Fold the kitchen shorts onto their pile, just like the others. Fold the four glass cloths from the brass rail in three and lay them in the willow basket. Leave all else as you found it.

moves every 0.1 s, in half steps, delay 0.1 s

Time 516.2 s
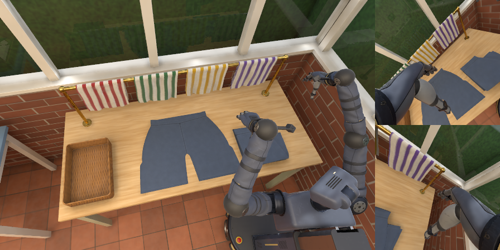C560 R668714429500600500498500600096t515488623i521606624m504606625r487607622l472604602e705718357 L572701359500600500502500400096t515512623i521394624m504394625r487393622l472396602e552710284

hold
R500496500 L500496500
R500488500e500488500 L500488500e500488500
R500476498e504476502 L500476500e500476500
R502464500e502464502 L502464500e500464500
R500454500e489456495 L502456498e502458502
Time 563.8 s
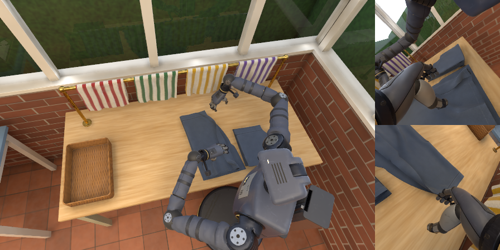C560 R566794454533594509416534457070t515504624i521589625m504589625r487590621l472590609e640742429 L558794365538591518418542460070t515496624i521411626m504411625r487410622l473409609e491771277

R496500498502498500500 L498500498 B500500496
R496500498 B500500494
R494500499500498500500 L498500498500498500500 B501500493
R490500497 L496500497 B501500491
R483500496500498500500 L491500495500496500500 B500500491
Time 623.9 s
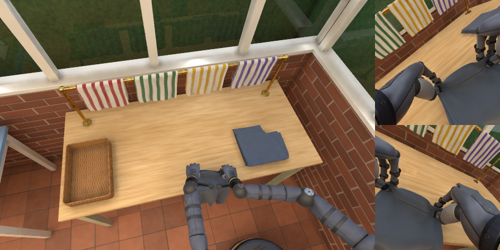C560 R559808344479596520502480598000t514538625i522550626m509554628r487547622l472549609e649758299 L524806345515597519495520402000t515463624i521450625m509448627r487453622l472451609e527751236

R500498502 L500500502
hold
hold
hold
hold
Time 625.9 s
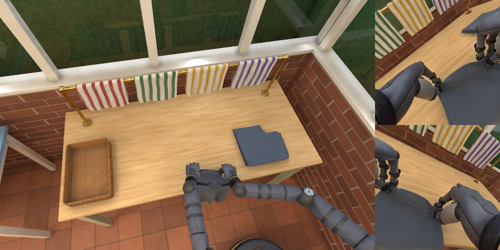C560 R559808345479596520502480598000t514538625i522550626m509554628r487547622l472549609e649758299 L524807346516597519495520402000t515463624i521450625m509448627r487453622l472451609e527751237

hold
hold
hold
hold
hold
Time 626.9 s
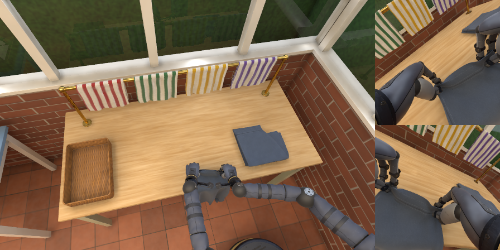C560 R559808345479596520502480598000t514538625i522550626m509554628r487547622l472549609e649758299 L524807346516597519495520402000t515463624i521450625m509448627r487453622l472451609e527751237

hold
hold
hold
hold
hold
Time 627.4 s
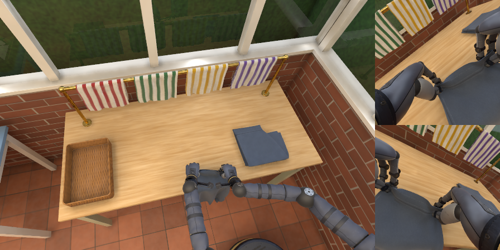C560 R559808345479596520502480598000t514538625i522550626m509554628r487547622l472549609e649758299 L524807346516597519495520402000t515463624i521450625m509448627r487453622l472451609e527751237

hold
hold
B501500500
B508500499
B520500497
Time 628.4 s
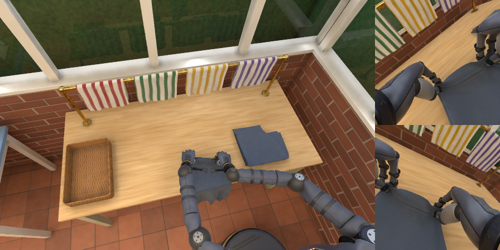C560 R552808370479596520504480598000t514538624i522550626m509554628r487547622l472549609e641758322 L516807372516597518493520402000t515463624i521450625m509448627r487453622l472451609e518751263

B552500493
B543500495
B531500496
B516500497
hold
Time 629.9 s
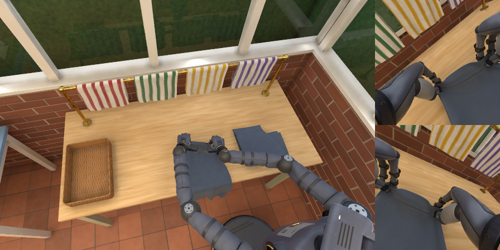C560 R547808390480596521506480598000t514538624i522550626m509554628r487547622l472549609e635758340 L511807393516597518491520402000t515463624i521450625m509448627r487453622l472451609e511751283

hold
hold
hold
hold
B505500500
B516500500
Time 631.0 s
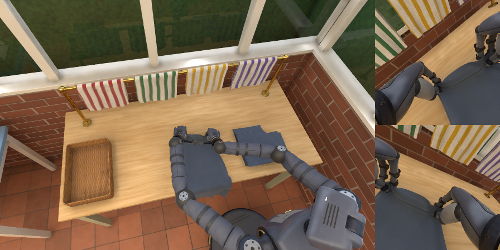C560 R538808412480596521506480598000t514538624i522550626m509554628r487547622l472549609e626758362 L502807414516597518491520402000t515463624i521450625m509448627r487453622l472451609e502751305

B555500500
B548500500
B538500500
B525500500
B511500500
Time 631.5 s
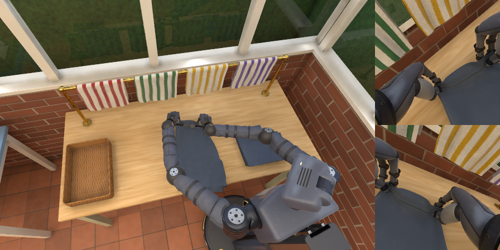C560 R528809434480596520506481598000t514538624i522550626m509554628r487547622l472549609e617758384 L493807436516597518491519402000t515463624i521450625m509448627r487453622l472451609e493751326

hold
hold
hold
hold
hold
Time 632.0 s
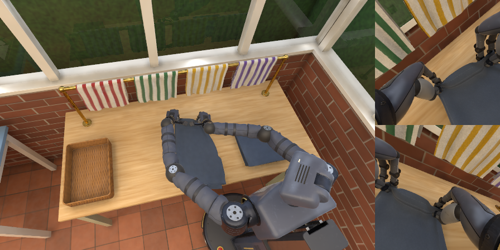C560 R529808433480596521506480598000t514538624i522550626m509554628r487547622l472549609e616758384 L493806436516597518491520402000t515463624i521450625m509448627r487453622l472451609e493751327

hold
hold
hold
hold
R498502504498498498500 L498504502498500500500
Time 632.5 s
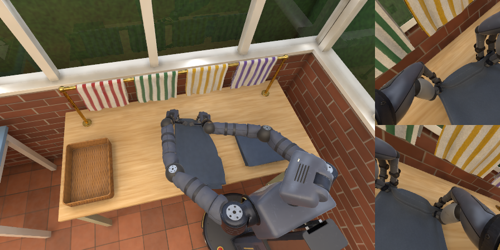C560 R529808433480596521506480598000t514538624i522550626m509554628r487547622l472549609e616758384 L493807436516597518491520402000t515463624i521450625m509448627r487453622l472451609e493751327

R497504506496496498500 L498506502496498500500
R495506511494496499500 L497508506494496501500
R496510515492494497500 L493512509492496501500
R492514517489492493500 L491516511490496501500
R490516519489490493500 L491518511488494501500
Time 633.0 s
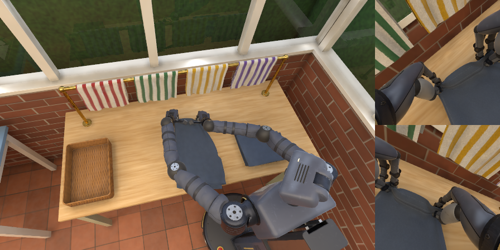C560 R527810436482598513500487599000t514538625i522550626m509554628r487547622l472549609e613757382 L492810437515598512494513401000t515463624i521450625m509448627r487453622l472451609e498751332

R490514519489490495500 L491518511488494501500
R494512517491492495500 L493514509490496501500
R495508513494494497500 L497510506492496501500
R497506508496496498500 L498508504
L498504502498498502500
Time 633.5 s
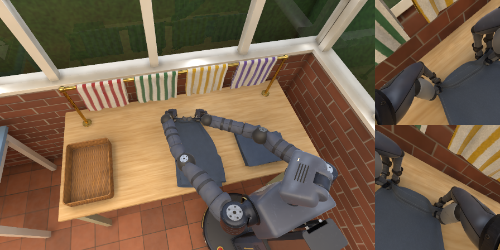C560 R526813440485599505493494600000t514538625i522550626m509554628r487547622l472549609e607755379 L490813439515599505498506400000t515463624i521450625m509448627r487453622l472451609e509750341

L498502500
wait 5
L500502500
hold
hold
R500500502t505536482i496478489 Lt504467484i497522489
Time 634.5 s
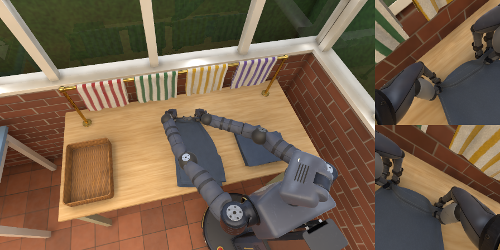C560 R526813440485599504493495600000t514538625i522550626m509554628r487547622l472549609e607755379 L490814439514599505499505400000t515463624i521450625m509448627r487453622l472451609e508750341

R498500504t503522490i498490495m495495495r499509501l498508502 L498500500t503480492i499509496m496503496r499491502l498492502
R498500504t501493500i499514502m495513499r499524502l497521503 Lt500507500i500484502m495485499r498477502l497478503
R498498504t501474500i500529500m496526498r498536501l500534500 L500498502t500526501i500467501m498473499r499470501l501471501
Rt502469501i499528500m498528499r501524499l502527498 Lt500532501i500468499m498471500r500472499l501474499
R498496500t501475500i499518499m499518499r502510498l503516497 L502496502t500524500i499480498m499482499r502485498
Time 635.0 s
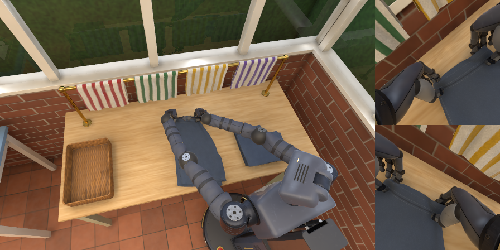C560 R525813441485599504493495600051t515514625i522578626m504580626r486580623l471582610e606754378 L490813439514599505499505400051t515486625i522420626m505420626r486420623l471420611e509750341

R500496500t500490499i499510498m500508499r502506498l502507498 L500496500t500509499i499492498m499492499r502492498l501490498
R500496502t500498499i500505499 L500496500t500502500i499498500
Rt500501500 L500496502i500499500
R498498502i500501500 Lr500499500l501499500
R498496502
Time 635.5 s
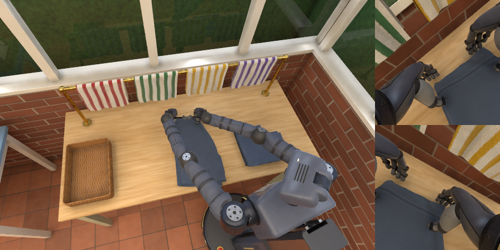C560 R525813442486599504493495600061t515509624i521584625m504585625r488585621l473587609e606754378 L490813440514599505498505400060t515491624i521416625m504416625r488415622l472413609e509750342

R498492500 L500494500
R500482498e505488509 L500482498
R503470494e515478522 L499468492
R504452485 L500450484
R506440479 L503440475
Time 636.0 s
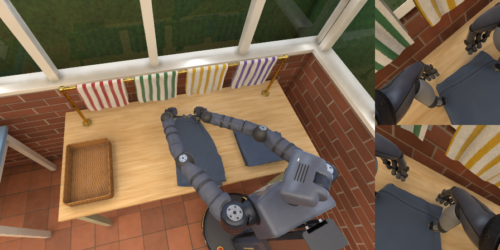C560 R525804440485599505493494600060t515509624i521584625m504585625r488585621l473587609e609750382 L490805438513599505499505400060t515491624i521416625m504416625r488415622l473413609e501747336

R508446469498500500500 L504446465
R513462458498500498500e531480526 L503462455498498500500
R520476445e535480526 L499476442498496500500e438476435
R524482435498500496500e539486525 L498482430498496500500e443472426
R531488424e541498521 L496488416498494500500e444476418
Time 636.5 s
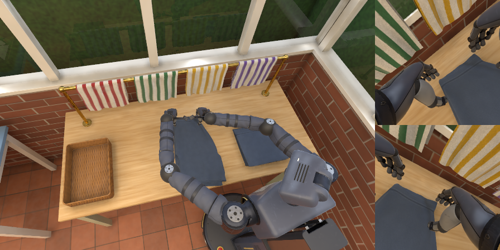C560 R530796426487599504493495600060t515509624i521584625m504585625r488585621l473587609e619746389 L489796423512599504502504400060t515491624i521416625m504416625r488415622l473413609e484740319

R536490415498498498500e536504518 L495488410498494500500e447480414
R540492411498498496500e534504514 L497490406498496500500e455482411
R537494409e523504509 L499492405496496500500
R533496409496500497500e515506504 L503496407496494500500
R530500412e508510501 L507498410
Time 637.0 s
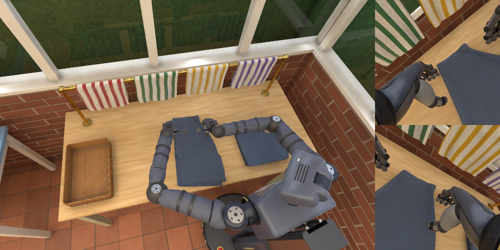C560 R540794402488599502492497600060t515509624i521584625m504585625r488585621l473587609e627747393 L489794398511599504507503400060t515491624i521416625m504416625r488415622l473413609e473735296

R524508416e500516496 L512506416498498500500
R519518421e493520493 L515516424
R514530432e491520491 L514528436498500500500
R513536444e491526489 L511536444
R509532459e493524489 L509534459
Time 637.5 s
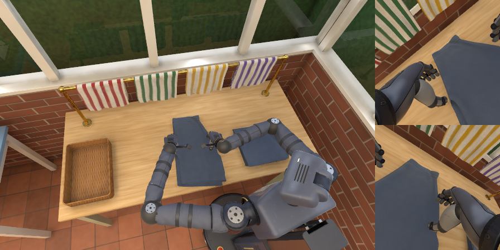C560 R545800384489599502492497600060t515509624i521584625m504585625r488585621l473587609e626752391 L492801379510599503508502400060t515491624i521416625m504416625r488415622l473413609e470735278

R507524471 L509524471
R502514486 L505512487
L502504496
R500500500
hold
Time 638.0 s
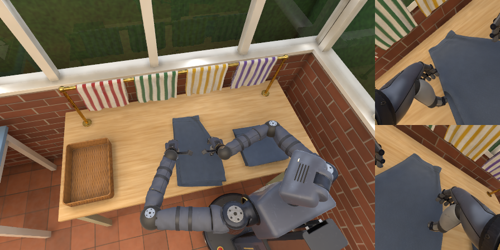C560 R545803381489599501492498600060t515509624i521584625m504585625r488585621l473587609e625754390 L493803377510599503508502400060t515491624i521416625m504416625r488415622l473413609e470736275

hold
hold
hold
L500498500
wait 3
R502506502 L504504502
R502512502500500498500 L506512503
R502520504 L510520503500500502500
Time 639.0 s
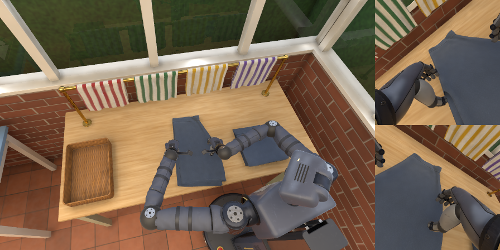C560 R545804381490599501492498600060t515509624i521584625m504585625r488585621l473587609e626755390 L493804377510599503508502400060t515491624i521416625m504416625r488415622l473413609e470736276

R502524504500500498500 L511526505
R504530503 L515530506500500502500
R504534503500500498500 L517534506498500504500
R505534505502500496500 L515532506
R503528506 L513528507500500502500
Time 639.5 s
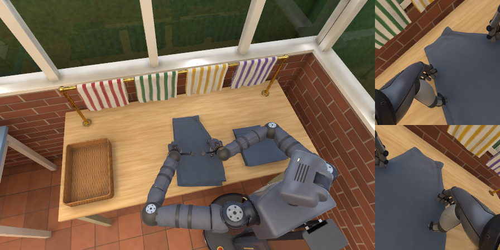C560 R546813383492600502492498600060t515509624i521584625m504585625r488585621l473587609e626759389 L497813379508600502508502400060t515491624i521416625m504416625r488415622l473413609e471740280

R502520502 L510522503
R502514502e500500500 L508514501
L504506502500500502500
Rt499500500
Lt500499500
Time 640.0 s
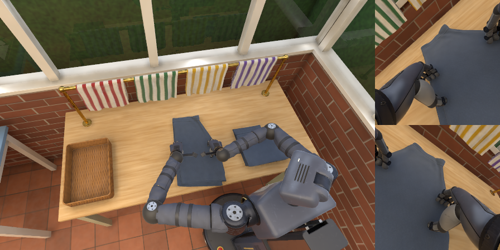C560 R547815383492600502492498600060t516509624i521584625m504584625r488585621l473587609e626759388 L498815379507600503508502400060t515491624i521416625m504416625r488415622l473413609e471741282

hold
Rt499504500i500496500m500496500r500496500l500495500 L500502500t501495500i500504500m500504500r500504500l500504500
R500504500t499505500i500495500m500495500r500495500 Li500505500m500505500r500505500
Ri500495500r500495500l500495500 Li500505500r500505500l500504500
Rt500505500i500495500m500495500r500495500l500495500 L500504500t500495500i500505500m500505500r500505500l500504500
Ri500495500m500495500r500495500l500495500 Li500505500m500505500r500505500l500504500
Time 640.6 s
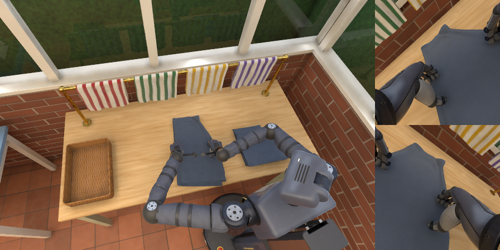C560 R546815383492600502492498600055t515511624i521579625m504581625r488580621l473581609e626759388 L499815379507600503508502400053t515489624i521420625m504420625r488420622l473418609e471741282

Rt500505500i500495500m500495500r500495500l500495500 Lt500495500i500505500r500505500l500504500
Ri500495500m500495500r500495500l500495500 Lt500495500i500505500m500505500r500505500l500504500
Rt500505500i500495500m500495500r500495500l500495500 Lt500495500i500505500m500505500r500505500l500504500
Rt500505500i500495500m500495500r500495500l500495500 Lt500495500i500505500m500505500r500505500l500504500
Rt500506500i500495500m500495500r500495500l500495500 Lt500495500i500505500m500505500r500505500l500504500
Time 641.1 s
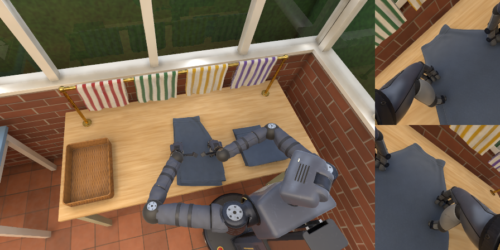C560 R547815383492600502492498600045t515513625i521572625m504575625r488572621l472573609e626759388 L499815379507600503508502400044t515486625i521428625m504426625r488428622l473424609e471741282

Ri500495500m500495500r500495500l500495500 Lt500494500i500505500m500505500r500505500l500504500
Rt500506500i500495500m500495500r500495500l500495500 Lt500494500i500505500m500505500r500505500l500504500
Rt500507500i500495500m500494500r500495500l500495500 Lt500494500i500505500m500505500r500505500l500505500
R500504502t500507500i500495500m500494500r500495500l500495500 Lt500493500i500505500m500505500r500505500l500505500
Rt500507500i500495500m500494500r500495500l500495500 Lt500492500i500506500m500505500r500505500l500505500
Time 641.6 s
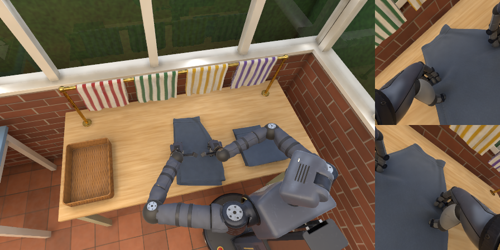C560 R547815383492600502492498600033t515518625i521564626m504568626r488564622l472564609e626759388 L499815379507600503508502400032t515482625i521435626m504433625r488436622l472432609e471741282

Rt500508500i500494500m500494500r500495500l500495500 Lt500492500i500506500m500505500r500506500l500505500
Rt499508500i500494500m500494500r500495500l500495500 Lt500491500i500506500m500506500r500506500l500506500
Rt499509499i500494499m499494499r500495500l500495500 Lt500491499i500507499m500506499r500506500l500506500
Rt499510499i500494499m499493499r500495500l500495500 Lt501490499i500507499m500506499r500506500l500506500
Rt500510499i500494500m500494499r500495500l500495500 Lt501490499i500507500m500506500r500506499l500506500
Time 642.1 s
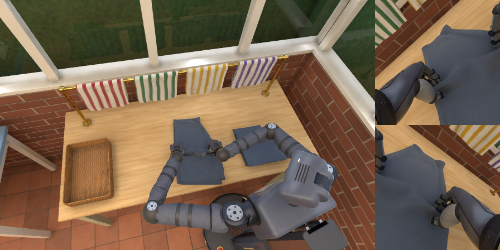C560 R547815383492600502492498600018t515525625i521556625m504560626r488556622l472557609e626759388 L499815379507600503508502400017t514474625i521443626m504441625r488444622l472441610e471741282

Rm500494499r500495500l500495500 Li500506500r500506499l500506500
Rt500502500i500495500m500494500r500495500l501495500 Lt500497499i500508499m500505500r500506499l500506500
Rt500501499i500493498m500494499r500495500l501495500 Li500508498m500507499r500505500l501506500
Rm500493499r500495500 Lt500498499m500507499r500504500l501505500
Rt501513497i499495498m501497498 Li499503499m500507499
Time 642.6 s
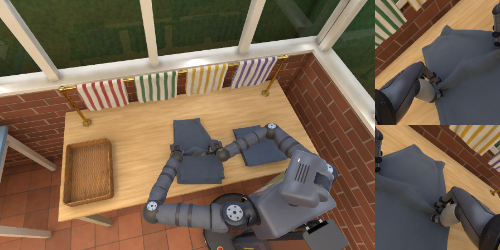C560 R547815383492600502492497600011t515527625i521549625m504555626r488549622l473549609e626759388 L499815379507600503508503400010t515474625i522450626m504447626r487451622l472450610e471741282

Rt502528492i499489496m501495497 Lm500507499
Rt504539484i498483492m501492495 Lt502481495i498508496m501505497
Rt504539482i498481490m500491495 Lt503467489i498516493m501508495
Rt504538482i496479490m500489495 Lt505458482i498521490m501511493
hold
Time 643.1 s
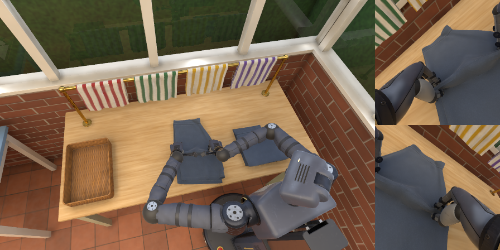C560 R546815383492600502492497600004t516533624i521551626m504554625r487548622l473549609e626759388 L499815379507600503508503400005t514469624i521451625m504449626r487452622l473451610e471741282

Rt504537482 Li497522489
Rt504539482i497477489m502489495 Lt506461482m503512494
Rt504539481
Lm504513494
Lt506460482
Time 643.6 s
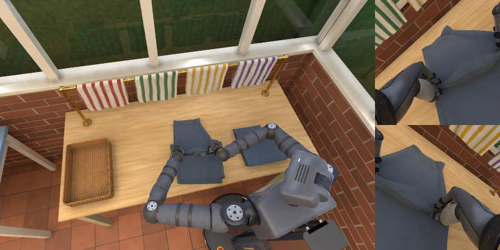C560 R547815383492600502492497600003t516533625i521550625m505552625r487548622l473549609e626759388 L499815379507600503508503400003t514468625i521451625m501450626r487452622l473451610e471741282

hold
hold
Lt506460481m504513493
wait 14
R500498500 L496498498
R500486500 L496486498
R500470502502500500500 L496470500502500500500
R502454502 L498454502504500500500
